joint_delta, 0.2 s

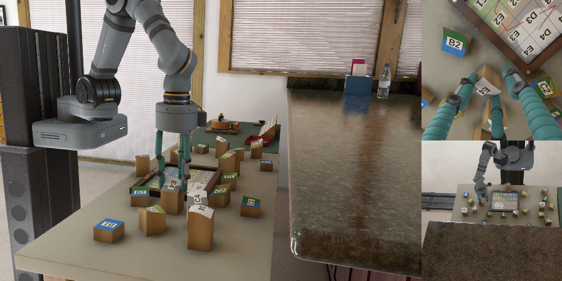R joints 34 -8 23 116 -12 48 -34, 481 -227 71, 0 0 -100, 8 100 0, 52. Torso joints 677. Base. Camera 726 -951 361, -21 95 -23, 97 22 4

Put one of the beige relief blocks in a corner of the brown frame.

R494497481496492526500461
